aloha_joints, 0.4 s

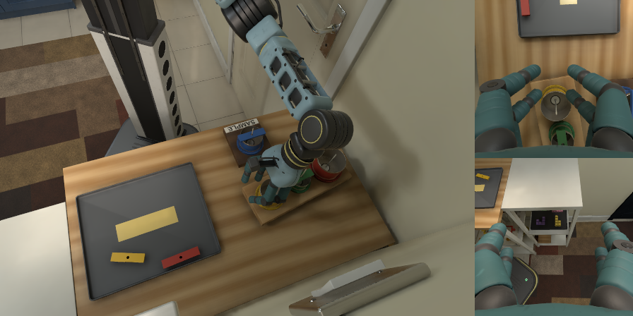R joints -33 29 26 126 -109 63 -131, 391 -289 248, 60 47 -65, 59 -81 -5, 112, tips 19 -66 131, 19 66 131, -19 66 131, -19 -66 131. L joints -17 35 40 85 62 -94 0, 311 531 147, 24 -36 -90, -84 -55 0, 31, tips 19 24 131, 19 -24 131, -19 -24 131, -19 24 131. Torso joints 872. Base. Camera 546 514 734, -45 -7 -89, -27 96 6
[-0.293, 0.616, 0.705, 1.478, 1.090, -1.648, -0.008, 0.28, 0.019, 0.024, 0.131, 0.019, -0.024, 0.131, -0.019, -0.024, 0.131, -0.019, 0.024, 0.131, -0.568, 0.499, 0.451, 2.205, -1.901, 1.107, -2.288, 1.00, 0.019, -0.066, 0.131, 0.019, 0.066, 0.131, -0.019, 0.066, 0.131, -0.019, -0.066, 0.131, 0.872, 0.000, 0.000, 0.000]

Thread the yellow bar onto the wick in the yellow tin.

[-0.075, 0.563, 0.386, 1.457, 0.988, -1.578, 0.071, 0.28, 0.019, 0.024, 0.131, 0.019, -0.023, 0.131, -0.019, -0.024, 0.131, -0.019, 0.025, 0.131, -0.568, 0.499, 0.451, 2.206, -1.901, 1.107, -2.289, 1.00, 0.019, -0.066, 0.131, 0.019, 0.066, 0.131, -0.019, 0.066, 0.131, -0.019, -0.066, 0.131, 0.872, 0.000, 0.000, 0.000]
